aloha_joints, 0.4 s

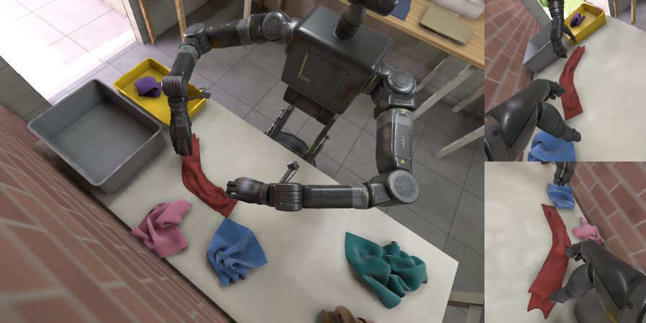R joints 43 61 -38 104 79 -63 -15, 484 -286 72, 1 2 -100, 72 69 2, 89, tips 15 -5 125, 21 100 125, 4 99 125, -13 99 122, -28 99 105. L joints 85 29 -80 80 103 -61 -35, 531 29 127, 0 -3 -100, -15 99 -3, 90, tips 15 6 124, 21 -100 125, 4 -100 125, -13 -99 122, -27 -99 105. Torso joints 266. Base. Camera 764 115 892, -38 -20 -90, -59 80 7
[1.481, 0.499, -1.403, 1.404, 1.793, -1.067, -0.615, 0.94, 0.015, 0.006, 0.124, 0.021, -0.100, 0.125, 0.004, -0.100, 0.125, -0.013, -0.099, 0.122, -0.027, -0.099, 0.105, 0.746, 1.069, -0.662, 1.808, 1.383, -1.095, -0.267, 0.93, 0.015, -0.005, 0.125, 0.021, 0.100, 0.125, 0.004, 0.099, 0.125, -0.013, 0.099, 0.122, -0.028, 0.099, 0.105, 0.266, 0.000, 0.000, 0.000]

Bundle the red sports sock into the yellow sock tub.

[1.481, 0.499, -1.403, 1.405, 1.793, -1.067, -0.614, 0.94, 0.015, 0.006, 0.124, 0.021, -0.100, 0.125, 0.004, -0.100, 0.125, -0.012, -0.099, 0.122, -0.028, -0.099, 0.105, 0.721, 1.026, -0.685, 1.756, 1.358, -1.058, -0.315, 0.92, 0.015, -0.005, 0.124, 0.021, 0.099, 0.126, 0.004, 0.099, 0.125, -0.013, 0.099, 0.122, -0.028, 0.099, 0.105, 0.266, 0.000, 0.000, 0.000]
